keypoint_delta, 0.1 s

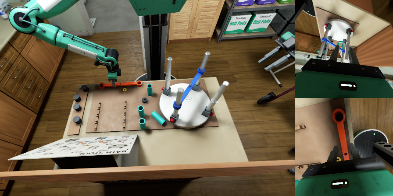R -251 712 591, -16 99 0, -3 0 100, 40. L 469 452 442, -62 77 -13, 21 0 -98, 32. Base. Camera 766, -5 84 54, 100 5 0

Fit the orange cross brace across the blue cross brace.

R500519499501501500501501500 L500500500 B500500500
